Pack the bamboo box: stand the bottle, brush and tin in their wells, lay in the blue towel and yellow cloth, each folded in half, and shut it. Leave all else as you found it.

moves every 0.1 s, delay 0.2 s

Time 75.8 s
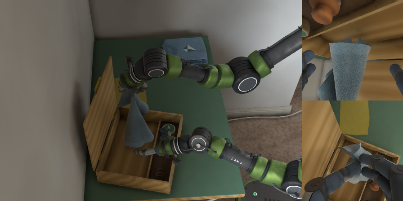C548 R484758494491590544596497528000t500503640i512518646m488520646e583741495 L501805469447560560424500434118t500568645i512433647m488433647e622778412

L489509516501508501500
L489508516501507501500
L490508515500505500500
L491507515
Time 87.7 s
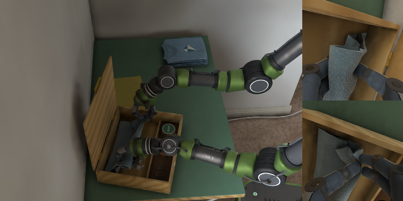C548 R494817507490599494597511522000t500503640i512518646m488520646e603763514 L475819457442581511419441506000t500507642i512491645m488492644e602773419

R509506498500500495500 L506501499
hold
hold
hold
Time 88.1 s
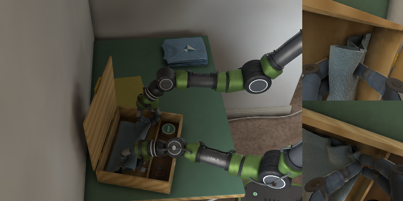C548 R497820506498600494597503522000t500503640i512518646m488520646e602763514 L478820457441580511420440506000t500507642i512491645m488492644e604774418

hold
hold
L502500499500500498500
L504501499499500496500
L507502498499500492500
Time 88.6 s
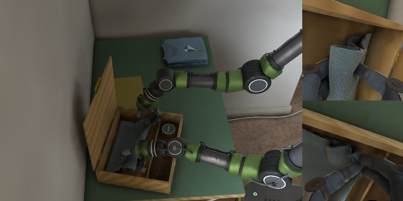C548 R497820506499600494597503522000t500503640i512518646m488520646e602762514 L478821457441580511420441506000t500507642i512491645m488492644e604774418

L509504498498500490500
L508503498498500490500
L507503499498500491500
hold
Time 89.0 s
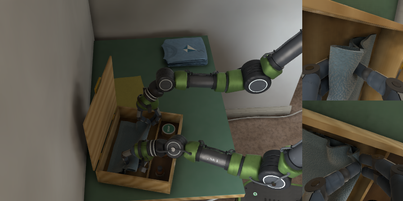C548 R497820506499600494597503522000t500503640i512518646m488520646e602762514 L480822456450586510414449507000t500507642i512491645m488492644e604773418

L503500500
hold
hold
hold
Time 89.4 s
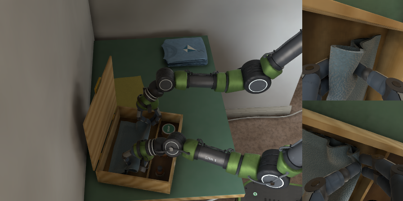C548 R497820506499600494597503522000t500503640i512518646m488520646e602762514 L481823456454588509412453507000t500507642i512491645m488492644e603773419

Rt500507496i500486495m500488496 Lt500490495i500509496m500508497
Rt500491502i500496498m500496499 Lt500506501i500494500m500493501
Rt500474505i500507500m500505501 Lt500524504i500479502m500478503
Rt500471505i500510500m500509501 Lt500529504i500475502m500475503
Rt500474503i500512501 Lt500525502i500479501m500478501
Rt500487501i500506501 Lt500512500i500489500m500489500
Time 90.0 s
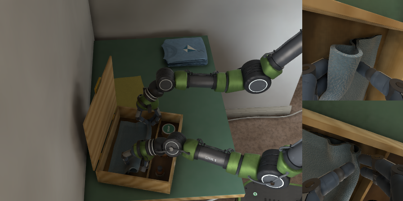C548 R497820506499600494597503522028t500479645i512524646m488525646e602762514 L481823456454588509412453507040t500529646i512472647m488472647e603773419

Rt500495500m500502500 Li500496500
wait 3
R501498500 L502498500
R501496500 L502496500
R501491500 L504493499500500502500
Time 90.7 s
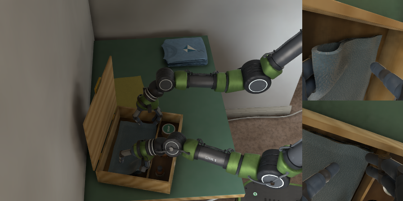C548 R497820506499600494597503522040t500471645i512528647m488528646e602762514 L481823456454588509412453507055t500537646i512465647m488465647e603773419

R502487500500500501500 L506488499
R503482499500500504500 L511483498501501504500
R505479498500500508500 L515479497501501504500
R507477497501500514500 L519476495501500504500
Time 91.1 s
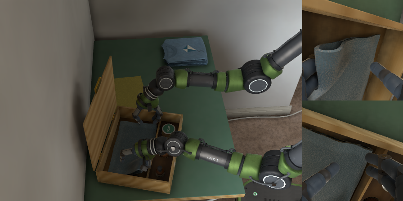C548 R497816506496600494597505522040t500471645i512528647m488528646e603763514 L483819456452587510413451507055t500537646i512465647m488465647e605774418

R510474496502500521500 L521471494
R512472495502499526500 L521467494500500500500
R513471495502499528500 L519464494499500497500
R512473495502499526500 L515466494499500496500
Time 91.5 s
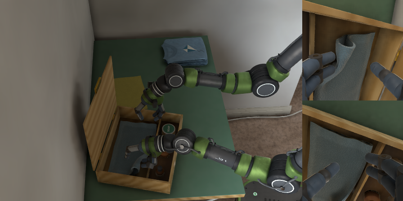C548 R500807505473596496593527523040t500471645i512528647m488528646e615770513 L490809454449586510414449507055t500537646i512465647m488465647e613776415

R510479496502499521500 L510473495499500495500
R506486498501500514500 L506483497
R503493499 L503491498
hold
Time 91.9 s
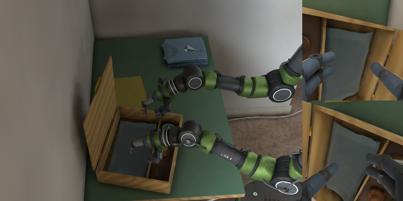C548 R502801504453588497585546524040t500471645i512528647m488528646e628775513 L493801453453588509412453507055t500537646i512465647m488465647e613777415

hold
L501499500
hold
R501499501t500495500i500505500m500505500 L502499502t500499500i500501500m500501500
R500500505500499498500 L504499506500499498500t500495499i500504499m500504499
R499501510501499496500 L507499513500498496500t500499500i500501500m500501500
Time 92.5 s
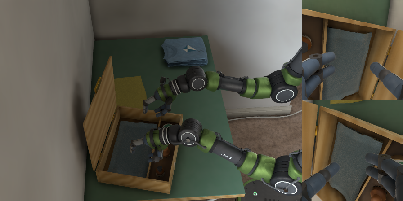C548 R502800504451587497584548524040t500470645i512528647m488528646e630776513 L493800452454588509412453508055t500537646i512465647m488465647e613777415

R497503520501499492500 L513498524499497492500t500494499i500505499m500505499
R495504528502498489500 L518499535499496489500t500500501i500500501m500500501
R493505536502498486500 L523498544499495486500
R493507540502497484500 L526499549499493484500
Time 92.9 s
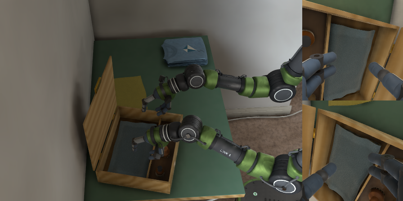C548 R501801509458591497587542526050t500466645i512532647m488533646e625774515 L497800459460591507409460505047t500532645i512468646m488469646e611776418

R492507542502497483500 L528498552499492484500t500501500m500499500
R493507543502496483500 L529498552499492484500
R493506543502496484500 L529498552498492484500
R493506542502496484500 L529498551498492484500
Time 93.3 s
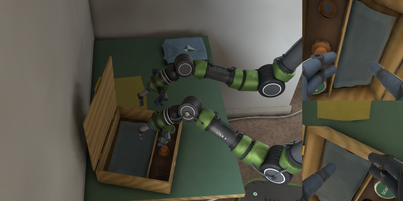C548 R499804523476597498592524530050t500466645i512533647m488533646e613769519 L506800476477597504403477497050t500534646i512467647m488467647e605772427

R493506539501496485500 L528498548498492485500
R494505535501496486500 L525498543499492487500
R497503527501497489500 L520498533499494490500
R498501518501498493500 L514498523500496493500
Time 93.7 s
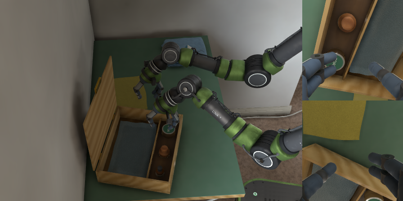C548 R497807535491600499594508534050t500466645i512533647m488533646e601761526 L514800491492600501401492490050t500534646i512467647m488467647e599766438

R500500509 L508498512500498496500
L504499504
hold
R501499499
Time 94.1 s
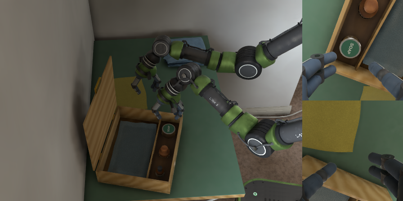C548 R496808542500600500593500536050t500466645i512533647m488533646e597757528 L518800499500600500401500485050t500534646i512467647m488467647e597763443

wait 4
R500499498 L501500498
hold
L500500498
hold
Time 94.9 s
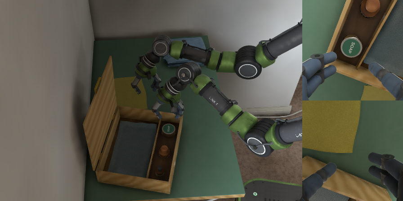C548 R496808542500600500593500536050t500466645i512533647m488533646e597757528 L518800499500600500401500485050t500534646i512467647m488467647e597763443

hold
L501499499
hold
B503499499
B511495497
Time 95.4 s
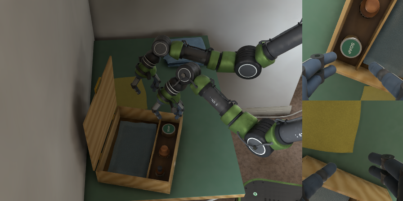C548 R496808541500600500593500536050t500466645i512533647m488533646e597757528 L518800498500600500401500485050t500534646i512467647m488467647e597763443

B522490494
R499501501500500499500 B533485490
B542481488
B547478486
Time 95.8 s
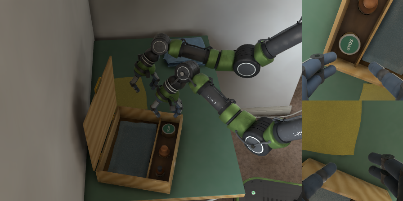C548 R492807546499600500594501535050t500466645i512533647m488533646e591757534 L514800503500600500401500486050t500534646i512467647m488467647e590763449

B549478486
B548478486
B544480487
B537483489
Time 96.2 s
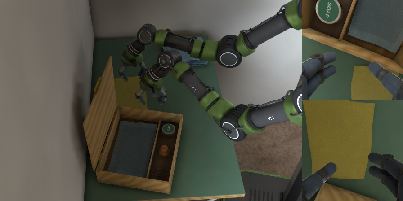C548 R478808566501600500595500531050t500466645i512533647m488533646e576757550 L498801522500600500401500490050t500534646i512467647m488467647e572763464

B528488492
B518492495
hold
hold
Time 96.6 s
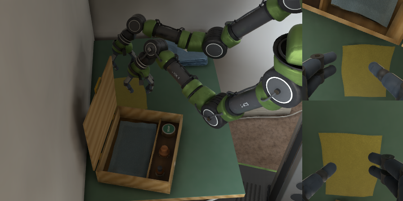C548 R468808582500600500596500528050t500466645i512533647m488533646e568757560 L487801537500600500400500493050t500534646i512467647m488467647e561764474

hold
hold
hold
hold
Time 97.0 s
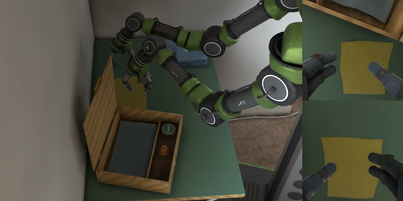C548 R469807581500600500596500528050t500466645i512533647m488533646e568757560 L488800536500600500400500493050t500534646i512467647m488467647e561763475

hold
hold
hold
hold
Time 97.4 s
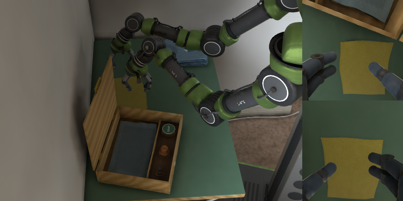C548 R468808582500600500596500528050t500466645i512533647m488533646e567757560 L487800537500600500400500493050t500534646i512467647m488467647e561763475

hold
hold
L495503501
L489507503
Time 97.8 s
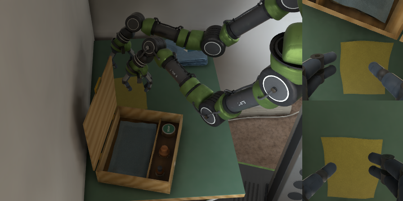C548 R468808581500600500596500528050t500466645i512533647m488533646e568757560 L487800537500600500400500493050t500534646i512467647m488467647e561763475

L479513506
L473517509
L473517509
L479514507
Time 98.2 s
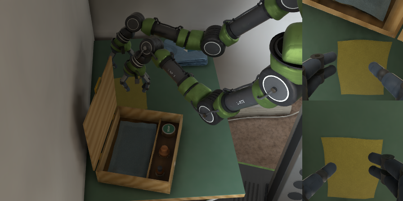C548 R468808581500600500596500528050t500466645i512533647m488533646e568757560 L481804539500600500400500493050t500534646i512467647m488467647e557760477

L487508503
hold
hold
L501499499
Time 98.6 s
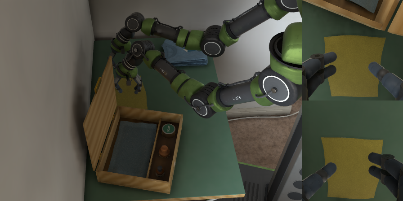C548 R468808582500600500596500528050t500466645i512533647m488533646e568757560 L476808541500600500400500493050t500534646i512467647m488467647e553757480

hold
hold
R501506499 L501507499
R502515499 L502515498500499500500
R503530499500499500500 L503529496500498500500
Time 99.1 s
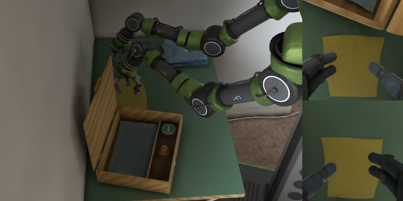C548 R468808581500600500596500528050t500466645i512533647m488533646e568757560 L475808541500600500400500493050t500534646i512467647m488467647e553757480

R504540499500498500500 L503539495500496500500
R503546499 L503545495
R503544499 L503544496501497500500
R502537499 L502536497
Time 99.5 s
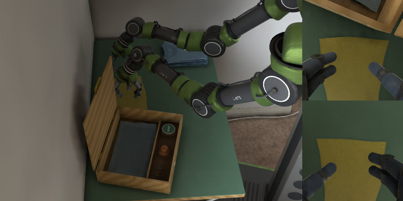C548 R469820581501600500595500530050t500466645i512533647m488533646e568757560 L476820540500600500401500490050t500534646i512467647m488467647e554757479

R502528499 L502528498
R501517499 L501518499
R501510499 L501511499
hold
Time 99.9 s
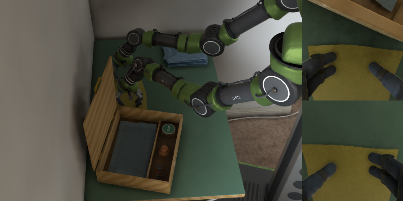C548 R469831581500600500595500530050t500466645i512533647m488533646e566756561 L476831539500600500401500488050t500534646i512467647m488467647e553756480

hold
hold
R501502499500499500500t500504500i500496500m500496500 Lt500496500i500505500m500504500
Ri500495500m500495500 Lt500495500m500505500
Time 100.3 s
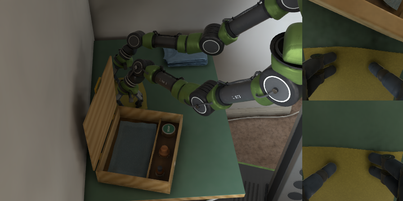C548 R469832581500600500595500530050t500466645i512533646m488533646e566755561 L476832539500600500401500488050t500534646i512467647m488467647e552755481

Rt500504500 Lt500495500m500505500
Rt500504500m500495500 L501503499t500495500m500505500
Rt500504500i500495500m500495500 Lt500494500i500506500m500505500
Rt500504500 Li500501500m500505500
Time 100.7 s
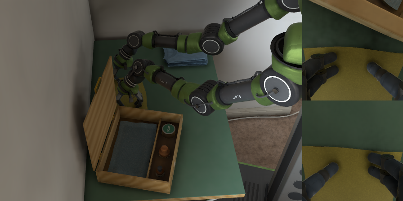C548 R469832581501600500595499531045t500470645i512531646m488531647e566755561 L476832539500600500401500488044t500531646i512467647m488472647e552755481

Rt500504500i500500501m500495500 L501502499t500494500m500505500
Rt500504500i500501500 Lt500494500m500505500
Rt500504500i500500499m500494500 Lt500499500i500501500m500505500
R501501499t500504501i500499500m500499500 L502503499m500505500
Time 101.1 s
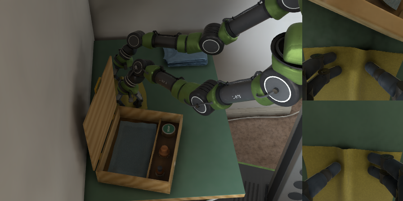C548 R469832581501600500595499531040t500475645i512532647m488531647e565755561 L476831539500600500401500488037t500527646i512467647m488478647e552755481

Rt500504500i500499500 Lt500500499m500505500
Rt500505500i500500501 Lm500505500
Rt500506499 Lm500505500
R501502500t500506500 Lm500506500
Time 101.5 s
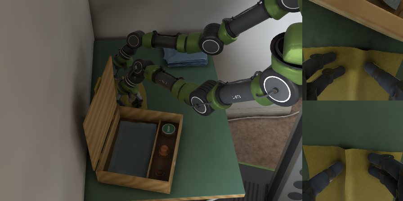C548 R469832581501600500595499531037t500477646i512532647m488532647e566755561 L476832539500600500401500488036t500527646i512467647m488483647e552755481

Rt500505500 L501502498
Rt500505500 Lm500502499
Rt500506500 Lt500495499i500504499m500505498
Rt500506500 Lt500490497i500508498m500509496
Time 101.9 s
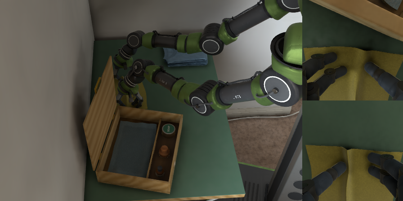C548 R469831581500600500595500531032t500482646i512532647m488532647e566755561 L476832539500600501401500488034t500527645i512468647m488484647e552755481

Rt500503499i500497499m500497499 Lt500488496i500511498m500510496
Rt500508496i500492498m500493498 L501502499t500490497
Rt500512495i500488498m500489498 Li500509499m500505499
R502502499t500511495i500488498 L501502499t500496500i500509499
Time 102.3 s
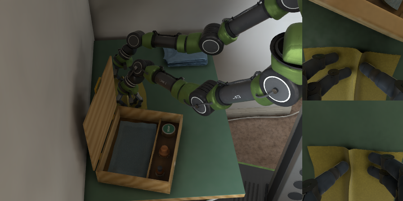C548 R469832582500600500595500531023t500489644i512531646m488527646e566755561 L476832539501600500401501488015t500515642i512472645m488494643e552755481

Lt500497500m500503500
Rt500504499i500490498m500496499 Lt500497500i500508499m500503500
R500502498i500491499m500496499 Lt500497500i500509499m500503500
Rt500502500 Lm500503500
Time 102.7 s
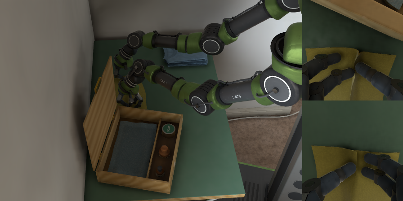C548 R469832582500600500595499531008t500497640i512524645m488520645e566755561 L477832539501600500401501488010t500512642i512474645m488497643e552755481

Rt500502500i500493499m500497500 Lt500497500i500509499
Rt500502500i500492499 Lt500497499i500509499m500504499
Rt500502500m500498500 L499502498t500496499m500505499
Rt500502500i500492499m500498500 Li500507499
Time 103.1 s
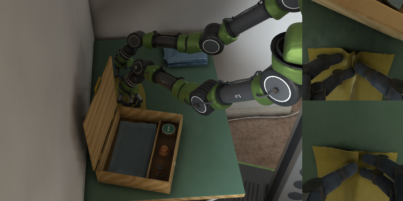C548 R469832582501600500595499530003t500500641i512523645m488516644e566755561 L477832539500600500401500488006t500511642i512480645m488498644e552755481

Rt500502500i500491499 Lt500495498m500506498
Rt500502500m500498500 Li500504499
Rt500502499 Lm500507498
Rt500502499i500490498m500498499
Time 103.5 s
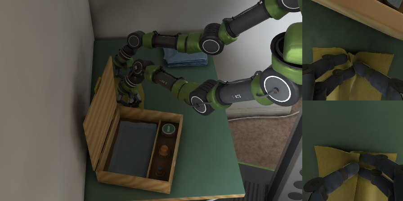C548 R469832582501600500595499530000t500502641i512522646m488514644e566755561 L476832540500600501401500488002t500511642i512485644m488498644e552755481

Rt500502499 Lt500495499i500502500
hold
R500502499t500502500m500499500 Lt500494498
Lt500494498i500502500
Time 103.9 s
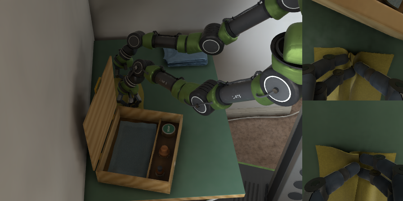C548 R469832582501600500595499531000t500502641i512519645m488513644e566755561 L476832540500600501401500488001t500510643i512486644m488498645e552755481

Rt500503499i500491499m500498500 Lt500492497i500503499m500509497
R500499499t500506497i500489498m500495499 L501500497t500490496i500505499m500511496
R501495499i500489497 L501496497i500505498
R500490499t500506497i500489497m500495499 L501491497t500490496m500512495
R501484499t500506497i500493498m500494498 L501485498t500490496i500503499m500513495
R501482499 L501483498
